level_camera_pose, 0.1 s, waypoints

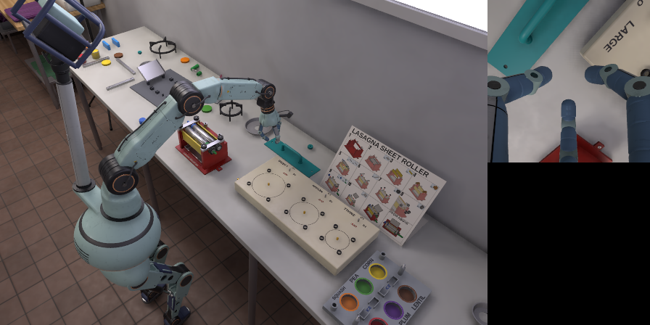R 135 1110 1325, 21 98 -5, -59 8 -81, 41, tips 0 -29 147, 25 14 147, -25 14 147. Base. Camera 1250, 0 69 72, 100 0 0
R534778581521598495441508419041t500500500i500500500m500500500 B500500500

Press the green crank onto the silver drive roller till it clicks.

R534778581521598495442508419041 B501512500
